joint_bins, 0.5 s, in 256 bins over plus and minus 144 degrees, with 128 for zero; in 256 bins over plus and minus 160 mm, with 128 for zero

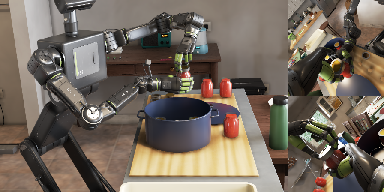R joints 46 -2 -71 93 -18 -41 146, 469 268 1025, 15 99 -8, 99 -15 0, 51, tips 17 11 124, 20 77 125, 4 77 125, -13 80 121, -28 81 109. L joints 110 58 -97 89 128 -80 -51, 465 248 1084, -4 4 -100, -12 99 4, 65, tips 14 -6 124, 23 -86 125, 6 -87 125, -10 -40 61, -22 -40 56. Torso joints 410. Base. Camera 1488 -1437 1634, -56 76 -33, 81 58 -5

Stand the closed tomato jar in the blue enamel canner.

128 128 128 128 128 128 128 97 127 128 128 128 128 128 128 128 128 128 128 128 129 128 128 137 134 121 146 104 141 180 170 128 128 128 128 128 128 128 128 128 128 128 129 129 129 130 129 128 128 128
